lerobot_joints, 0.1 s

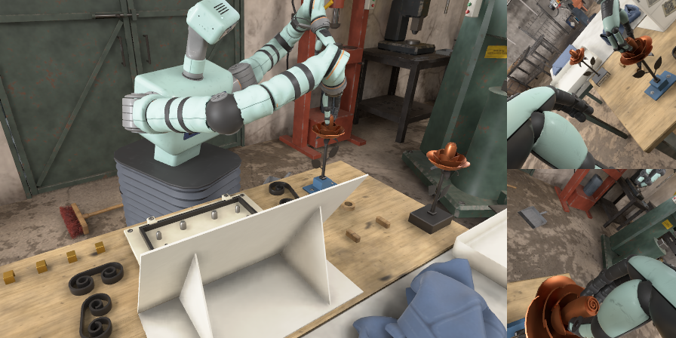R joints 113 31 -59 69 141 -92 -6, 533 90 232, 0 1 -100, -14 99 1, 20, tips 13 21 105, 18 55 106, 4 53 105. L joints 120 114 -61 118 149 -100 46, 403 321 332, 0 0 -100, -91 42 0, 77, tips 13 6 104, 18 -84 105, 3 -84 105. Torso joints 138. Base. Camera 892 -830 576, -49 73 -47, 83 56 1
{"right_j1.pos": 112.7, "right_j2.pos": 30.7, "right_j3.pos": -58.9, "right_j4.pos": 68.8, "right_j5.pos": 141.0, "right_j6.pos": -91.6, "right_j7.pos": -5.5, "right_grip.pos": 25, "right_thumb_x.pos": 12.8, "right_thumb_y.pos": 21.2, "right_thumb_z.pos": 104.9, "right_index_x.pos": 17.8, "right_index_y.pos": 55.2, "right_index_z.pos": 105.5, "right_middle_x.pos": 3.8, "right_middle_y.pos": 53.1, "right_middle_z.pos": 105.4, "left_j1.pos": 120.3, "left_j2.pos": 114.3, "left_j3.pos": -60.9, "left_j4.pos": 118.4, "left_j5.pos": 149.0, "left_j6.pos": -100.0, "left_j7.pos": 46.1, "left_grip.pos": 96, "left_thumb_x.pos": 13.0, "left_thumb_y.pos": 5.6, "left_thumb_z.pos": 104.1, "left_index_x.pos": 17.9, "left_index_y.pos": -83.9, "left_index_z.pos": 105.0, "left_middle_x.pos": 2.9, "left_middle_y.pos": -84.3, "left_middle_z.pos": 105.0, "t1.pos": 137.8, "forward.pos": 0.0, "left.pos": 0.0, "turn_left.pos": 0.0}

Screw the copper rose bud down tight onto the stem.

{"right_j1.pos": 112.8, "right_j2.pos": 31.8, "right_j3.pos": -59.7, "right_j4.pos": 71.0, "right_j5.pos": 138.7, "right_j6.pos": -89.1, "right_j7.pos": -2.2, "right_grip.pos": 6, "right_thumb_x.pos": 13.8, "right_thumb_y.pos": 31.2, "right_thumb_z.pos": 102.9, "right_index_x.pos": 17.8, "right_index_y.pos": 52.2, "right_index_z.pos": 104.5, "right_middle_x.pos": 3.8, "right_middle_y.pos": 54.1, "right_middle_z.pos": 105.4, "left_j1.pos": 120.3, "left_j2.pos": 114.2, "left_j3.pos": -60.9, "left_j4.pos": 118.4, "left_j5.pos": 149.0, "left_j6.pos": -100.0, "left_j7.pos": 46.1, "left_grip.pos": 96, "left_thumb_x.pos": 12.9, "left_thumb_y.pos": 6.1, "left_thumb_z.pos": 104.1, "left_index_x.pos": 18.0, "left_index_y.pos": -84.7, "left_index_z.pos": 104.9, "left_middle_x.pos": 3.0, "left_middle_y.pos": -84.5, "left_middle_z.pos": 104.9, "t1.pos": 137.7, "forward.pos": -0.1, "left.pos": -0.2, "turn_left.pos": 0.0}
